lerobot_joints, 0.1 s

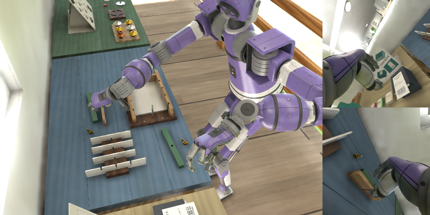R joints 89 1 -63 50 7 -89 37, 668 -99 67, -6 -54 -84, 99 -12 0, 38, tips 15 19 124, 24 72 126, 6 73 125, -10 40 66. L joints 101 103 -80 129 33 -47 43, 461 458 223, 39 40 -83, -92 9 -39, 40, tips 15 -19 124, 23 -74 125, 6 -74 125, -10 -40 66. Torso joints 456. Base. Camera 750 873 946, -26 -68 -69, -93 37 0
{"right_j1.pos": 89.1, "right_j2.pos": 0.7, "right_j3.pos": -63.1, "right_j4.pos": 50.3, "right_j5.pos": 6.8, "right_j6.pos": -88.9, "right_j7.pos": 37.5, "right_grip.pos": 40, "right_thumb_x.pos": 15.3, "right_thumb_y.pos": 19.1, "right_thumb_z.pos": 124.4, "right_index_x.pos": 23.7, "right_index_y.pos": 72.0, "right_index_z.pos": 125.6, "right_middle_x.pos": 6.0, "right_middle_y.pos": 72.8, "right_middle_z.pos": 125.3, "right_ring_x.pos": -9.9, "right_ring_y.pos": 40.1, "right_ring_z.pos": 66.3, "left_j1.pos": 101.0, "left_j2.pos": 103.0, "left_j3.pos": -80.5, "left_j4.pos": 128.9, "left_j5.pos": 32.6, "left_j6.pos": -46.9, "left_j7.pos": 42.9, "left_grip.pos": 42, "left_thumb_x.pos": 15.1, "left_thumb_y.pos": -18.8, "left_thumb_z.pos": 124.4, "left_index_x.pos": 23.3, "left_index_y.pos": -74.4, "left_index_z.pos": 125.2, "left_middle_x.pos": 6.5, "left_middle_y.pos": -74.1, "left_middle_z.pos": 125.0, "left_ring_x.pos": -9.6, "left_ring_y.pos": -39.8, "left_ring_z.pos": 65.6, "t1.pos": 455.7, "forward.pos": 0.0, "left.pos": 0.0, "turn_left.pos": 0.0}

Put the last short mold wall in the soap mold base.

{"right_j1.pos": 88.9, "right_j2.pos": 1.0, "right_j3.pos": -63.1, "right_j4.pos": 50.6, "right_j5.pos": 6.8, "right_j6.pos": -88.9, "right_j7.pos": 37.5, "right_grip.pos": 27, "right_thumb_x.pos": 15.3, "right_thumb_y.pos": 23.1, "right_thumb_z.pos": 124.4, "right_index_x.pos": 23.7, "right_index_y.pos": 69.0, "right_index_z.pos": 125.6, "right_middle_x.pos": 6.0, "right_middle_y.pos": 69.8, "right_middle_z.pos": 125.3, "right_ring_x.pos": -9.9, "right_ring_y.pos": 40.1, "right_ring_z.pos": 65.3, "left_j1.pos": 101.0, "left_j2.pos": 103.0, "left_j3.pos": -80.5, "left_j4.pos": 128.9, "left_j5.pos": 32.6, "left_j6.pos": -46.9, "left_j7.pos": 42.9, "left_grip.pos": 43, "left_thumb_x.pos": 15.3, "left_thumb_y.pos": -18.2, "left_thumb_z.pos": 124.5, "left_index_x.pos": 23.6, "left_index_y.pos": -75.1, "left_index_z.pos": 125.1, "left_middle_x.pos": 6.5, "left_middle_y.pos": -74.1, "left_middle_z.pos": 124.9, "left_ring_x.pos": -9.6, "left_ring_y.pos": -39.7, "left_ring_z.pos": 65.6, "t1.pos": 455.7, "forward.pos": 0.0, "left.pos": -0.3, "turn_left.pos": 0.0}
